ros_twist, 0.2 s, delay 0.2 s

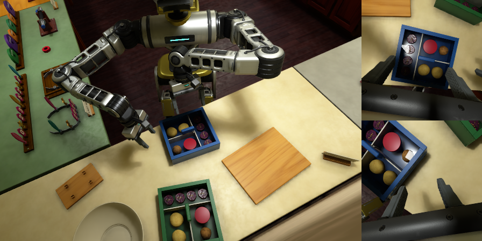R 426 -150 149, 12 32 -94, 94 -34 0, 59. L 329 24 216, 36 12 -92, 30 -95 0, 99. Base. Camera 854 44 940, -54 -7 -84, 1 100 -9

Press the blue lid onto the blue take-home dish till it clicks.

finished: true
